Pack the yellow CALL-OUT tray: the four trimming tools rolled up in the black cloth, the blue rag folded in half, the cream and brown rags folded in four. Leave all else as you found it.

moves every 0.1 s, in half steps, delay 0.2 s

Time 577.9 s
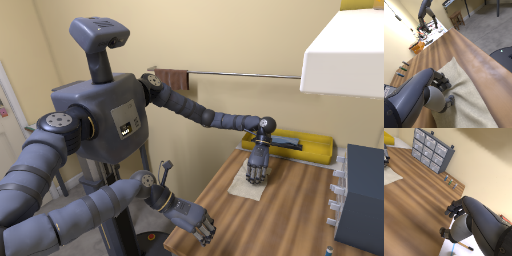C526 R498640365518598510592487463034t515523624i521571625m504571625r488572621l472574609e408585313 L553656442494600503546501589022t516467622i521432624m504428624r488430621l473428609e514618513

Lm500498501
Lt500506501m500497501
Lt500502501i500501500m500499501r500501500l500501500
hold
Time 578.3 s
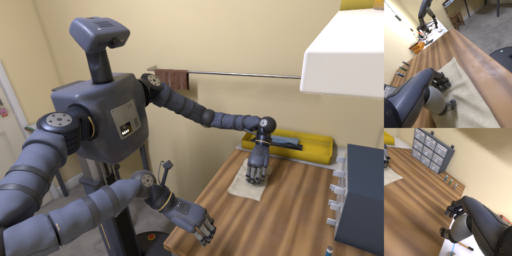C526 R498640365518598510592487463034t515523624i521571625m504571625r488572621l472574609e408585313 L553656442494600503546500589036t515478624i521427625m504428625r488426621l473424609e514618513

Lt500499500i500503500m500501501r500503500l500503500
Lt501489498i500504500m500502500r500506500l499505500
Lt502479495i500509498m500505499l499505500
Lt502477493i500511497m500507498r500504500l500504500
Lt501487496i500508498r500504500l500504500
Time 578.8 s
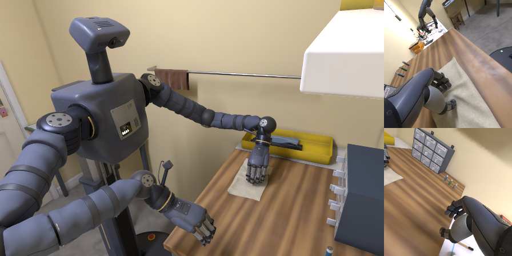C526 R498640365518598510592487463034t515523624i521571625m504571625r488572621l472574609e408585313 L553656442494600503546500589029t515473624i521430625m504428625r488430621l472428609e514618513

Lt500499500i500502500m500503500r500504500l500504500
Lt499505503i500499501r500504500l500504500
Lt499507503i500497501
Lt499504502i500499501m500501501r500502500l500502500
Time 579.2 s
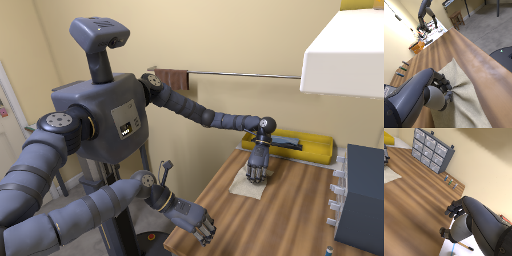C526 R498640365518598510592487463034t515523624i521571625m504571625r488572621l472574609e408585313 L553656442494600503546500589006t517458620i521439623m504435624r488435621l472433609e514618513

Lr500502500l500502500
Lt500499500i500501500m500501500
Lt501492498i500505499m500503499r500502500l500502500
Lt501488496i500507498m500504499
Lt502483493i499510497m500506498
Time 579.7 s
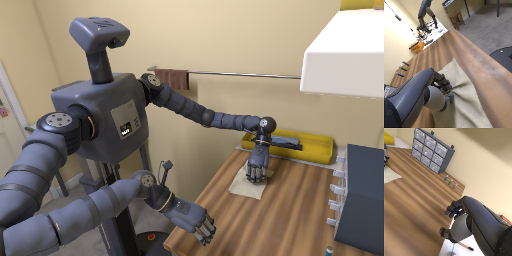C526 R498640365518598510592487463034t515523624i521571625m504571625r488572621l472574609e408585313 L553656442494600503546500589011t516463622i521437624m504435624r488438621l473436609e514618513

Lt501487494i499508497m500505499r500502500l500502500
Lt501488494i499509497m500504499
Lt502487494i500510497m500504499r500502500l500502500
Li500511497m500504499r500502500
